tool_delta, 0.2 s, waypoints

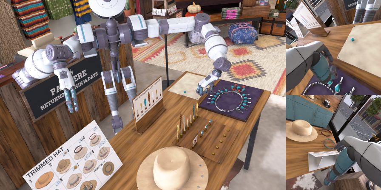R -418 678 1001, 0 100 0, 27 0 -96, 119, tips 21 -14 152, 30 130 154, 6 130 155. L 348 1025 1449, 4 100 1, 96 -4 28, 7, tips 24 -38 133, 26 -78 135, 9 -54 93. Base. Camera 1067, -6 56 83, 100 10 0

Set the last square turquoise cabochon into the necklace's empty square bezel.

R500500500500500500500t500500500 L552461498501500503501t501500500m500500500 B500500500
